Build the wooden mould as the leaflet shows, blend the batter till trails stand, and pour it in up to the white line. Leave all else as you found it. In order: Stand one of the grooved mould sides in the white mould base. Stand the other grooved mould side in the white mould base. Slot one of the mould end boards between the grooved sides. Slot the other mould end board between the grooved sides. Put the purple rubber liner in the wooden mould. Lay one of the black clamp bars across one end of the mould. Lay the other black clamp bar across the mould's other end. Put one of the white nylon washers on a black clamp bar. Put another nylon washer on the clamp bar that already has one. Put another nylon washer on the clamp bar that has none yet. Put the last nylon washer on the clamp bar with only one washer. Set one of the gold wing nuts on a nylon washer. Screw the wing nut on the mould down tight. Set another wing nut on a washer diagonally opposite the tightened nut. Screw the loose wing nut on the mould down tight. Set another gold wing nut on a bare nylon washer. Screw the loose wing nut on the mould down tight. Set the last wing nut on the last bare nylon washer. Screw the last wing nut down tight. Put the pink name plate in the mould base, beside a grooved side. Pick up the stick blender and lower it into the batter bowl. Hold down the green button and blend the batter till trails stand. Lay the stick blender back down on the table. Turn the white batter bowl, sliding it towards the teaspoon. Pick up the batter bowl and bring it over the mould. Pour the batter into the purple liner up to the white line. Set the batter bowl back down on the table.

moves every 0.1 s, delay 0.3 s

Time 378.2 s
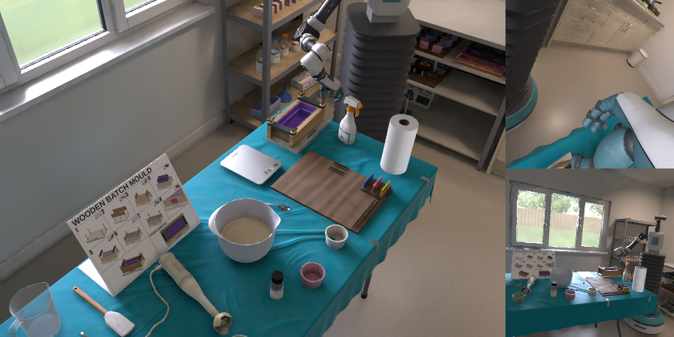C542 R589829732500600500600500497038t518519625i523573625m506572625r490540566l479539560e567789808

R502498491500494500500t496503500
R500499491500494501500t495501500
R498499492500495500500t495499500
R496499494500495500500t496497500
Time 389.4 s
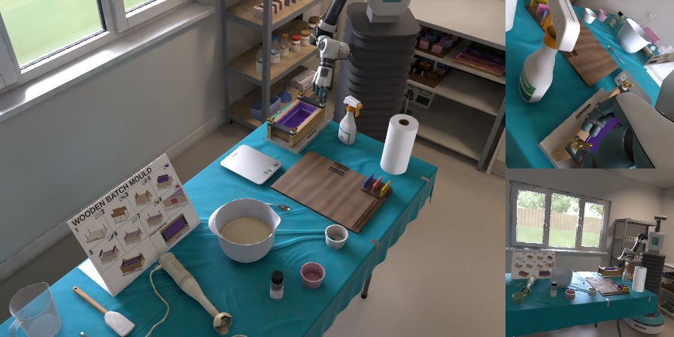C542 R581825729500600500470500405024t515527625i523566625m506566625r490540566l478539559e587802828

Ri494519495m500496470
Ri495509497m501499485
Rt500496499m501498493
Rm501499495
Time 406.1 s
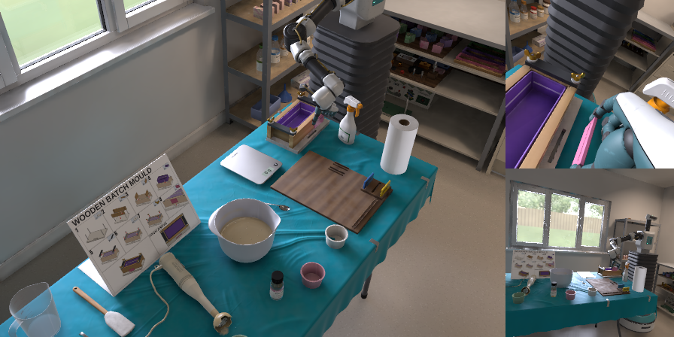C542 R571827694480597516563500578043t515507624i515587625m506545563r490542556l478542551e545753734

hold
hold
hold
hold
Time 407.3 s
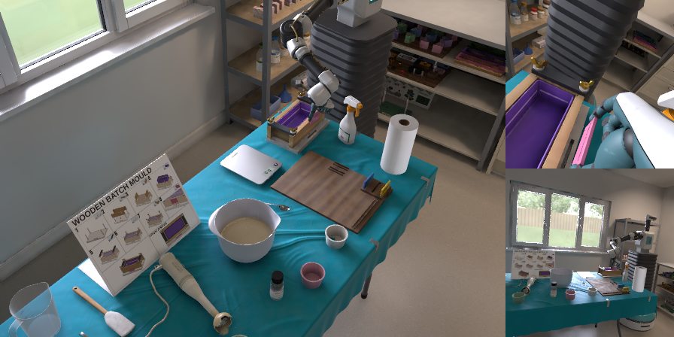C542 R568827699480597516563500578043t515507624i515587625m506545563r490542556l478542551e542752739

R495525503
R498520502500499500500
R500512501
R501506501
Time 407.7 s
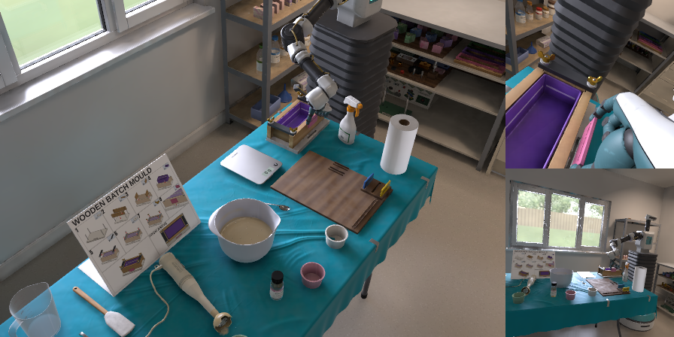C542 R566834700480597516561500580043t515507624i515587625m506545563r490542556l478542551e544758741

hold
hold
hold
hold
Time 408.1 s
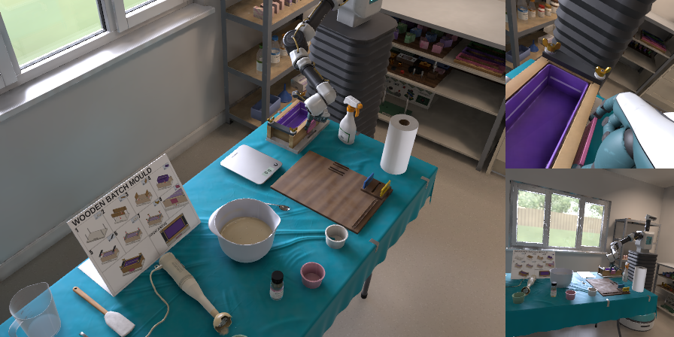C542 R565840700480597516560499580043t515507624i515587625m506545563r490542556l478542551e548765743

R500497502
R500496502500499500500
hold
R501498502500499500500
R501498502
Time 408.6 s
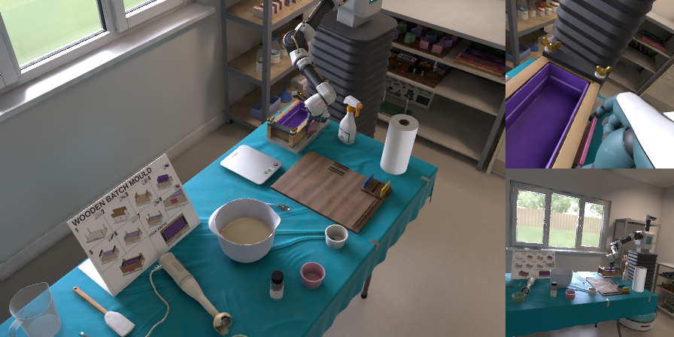C542 R565840700480597516560500580043t515507624i515587625m506545563r490542556l478542551e548765743

hold
hold
hold
R501498501500500501500
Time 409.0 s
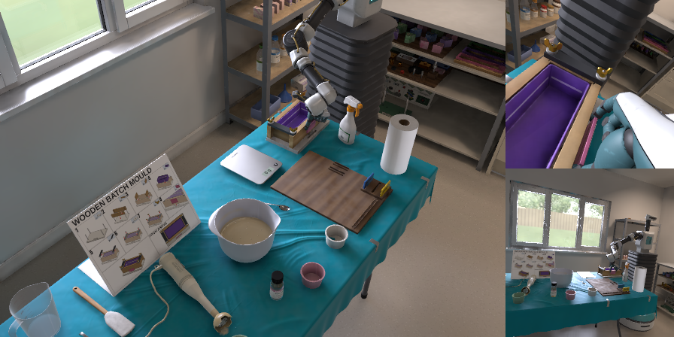C542 R565840701480597515559499581043t515507624i515587625m506545563r490542556l478542551e547765743

R502498500501500502500
R504499499502500504500
R505500499503500505500
R506500498503500506500
R506500498503500506500
R505499499502500505500
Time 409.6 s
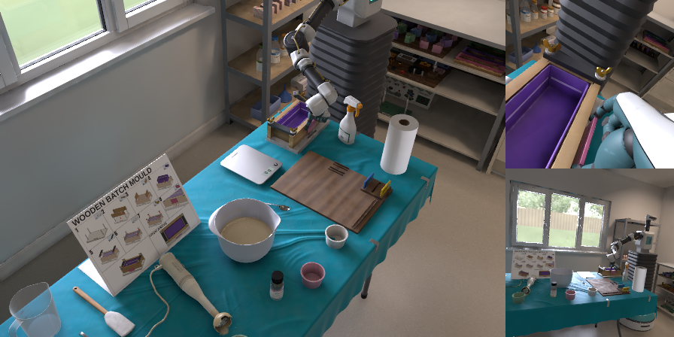C542 R565840700477596517559500581043t515507624i515587625m506545563r490542556l478542551e549767743

hold
R501498501
R501498501500500501500
hold
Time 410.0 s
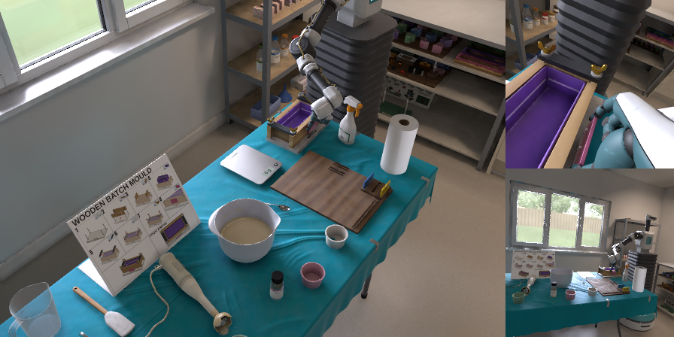C542 R567840700471593521559501581043t515507624i515587625m506545563r490542556l478542551e556773742

hold
hold
R500499502500500499500
R500500502
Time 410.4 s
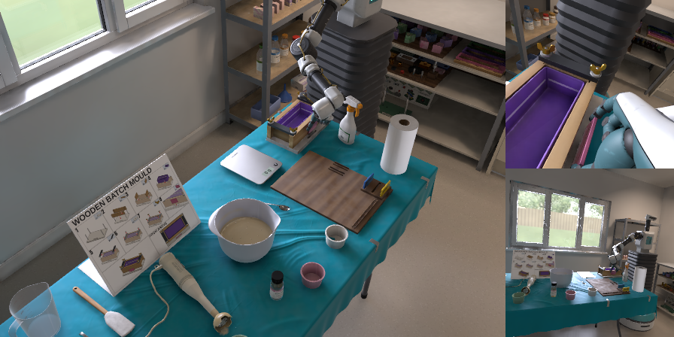C542 R567840699469593521559501581043t515507624i515587625m506545563r490542556l478542551e557773741

R500502502499500497500t499514499r500501499
R500504502498500496500
R499505502497500495500
R499505502496500495500
R499505503496500495500t502514500
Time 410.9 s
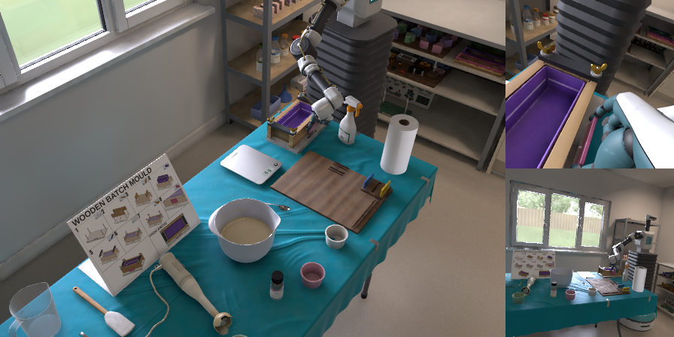C542 R567841700471593521559501581043t515507624i515587625m506545563r490542556l478542551e556773742

R499505503497500495500
R499503502498500496500
R500502501
R500500501499500499500
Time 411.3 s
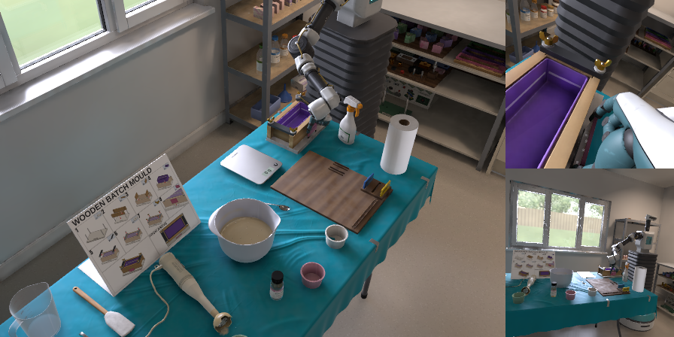C542 R567844700477596516559500581043t514508624i515587625m506545563r490543556l478542551e553771743

hold
hold
hold
hold
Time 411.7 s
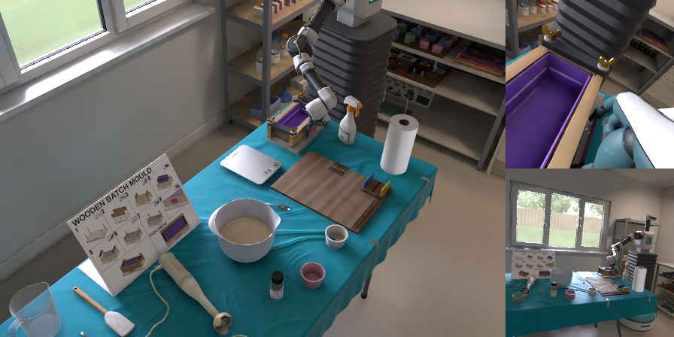C542 R567846700481597515559499581043t515507625i515587625m506545563r490543556l478542551e552771743

R501499501
R501500500
R501501501
R501500501
R501500502
hold
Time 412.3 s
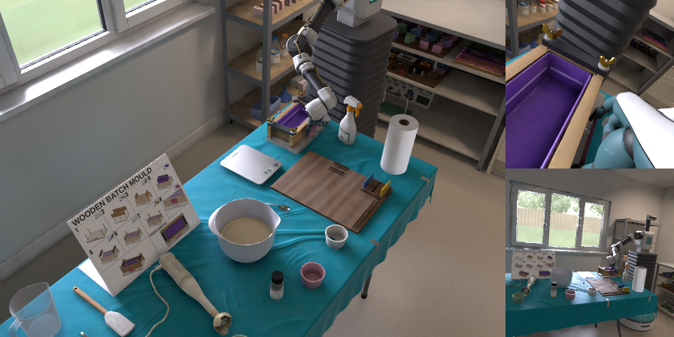C542 R567846700481597514559499581043t515507625i515587625m506545563r490543556l478542551e552771743

hold
hold
R500499501
R500500501
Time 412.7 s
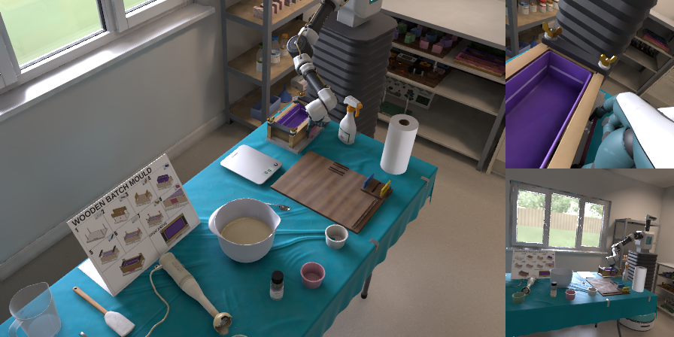C542 R567847700481597514559499581043t515507625i515587625m506545563r490543556l478542551e552772743

R500501501
R501502501
R501502501
R501502501
R500501501
